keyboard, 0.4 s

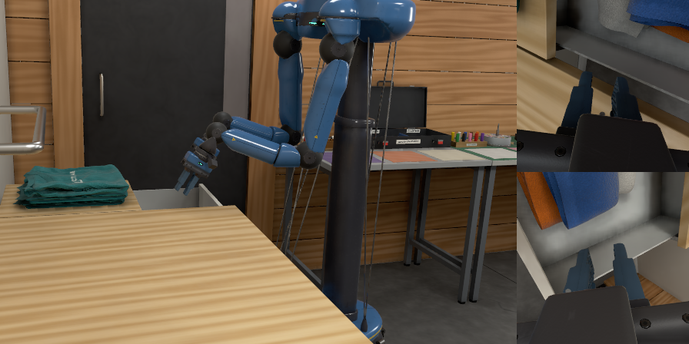R -232 529 2199, -49 85 -17, -81 -52 -28, 24. L -235 530 1932, -49 86 -16, 81 52 28, 24. Base. Camera 1384, 1 23 97, 100 -4 0

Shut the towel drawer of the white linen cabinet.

R> d12 f3 s2 z4 L> d8 r7 s7
